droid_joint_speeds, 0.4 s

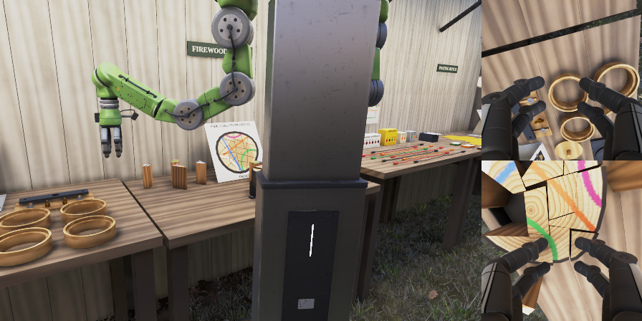R joints -15 -9 37 80 129 136 136, 455 -92 144, 1 1 -100, 99 15 1, 33, tips 19 -25 147, 18 25 146, -18 25 147, -18 -24 146. L joints 76 -6 55 69 107 163 43, 187 606 246, 0 0 -100, -98 -20 0, 44, tips 18 30 147, 18 -30 147, -18 -30 146, -18 30 146. Torso joints 811. Base. Camera -880 268 484, 96 -10 -25, -10 -100 2

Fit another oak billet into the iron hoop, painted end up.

[0.41, -0.12, 0.71, -0.12, -1.02, 1.22, -1.03, 0.73, 0.000, 0.000, 0.000, 0.000, 0.000, 0.000, 0.000, 0.000, 0.000, 0.000, 0.000, 0.000, -0.47, -0.20, -0.09, 0.09, 0.51, -0.59, 0.50, 0.64, 0.000, 0.000, 0.000, 0.000, 0.000, 0.000, 0.000, 0.000, 0.000, 0.000, 0.000, 0.000, 0.002, 0.000, 0.000, 0.000]
